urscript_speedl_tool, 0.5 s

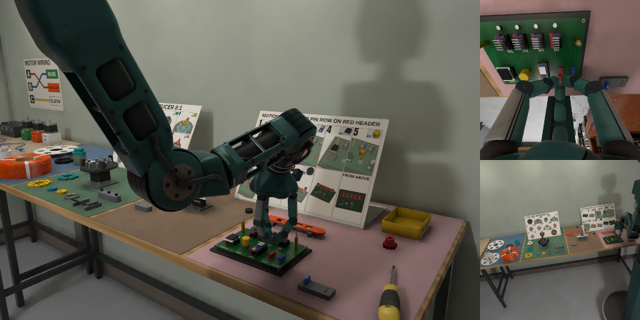R 60 352 749, -6 100 -7, 35 -4 -94, 4, tips 0 -10 152, 9 5 152, -8 5 151. Base. Camera 414, 0 24 97, 100 2 0

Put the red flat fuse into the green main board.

speedl(in_tool([0.000, 0.000, 0.022, 0.00, 0.00, 0.00]), a=5)
rq_move(255)
set_thumb([0.000, 0.000, 0.000])
set_index([0.000, 0.000, 0.000])
set_middle([0.000, 0.000, 0.000])
set_base([0.000, 0.000, 0.000])
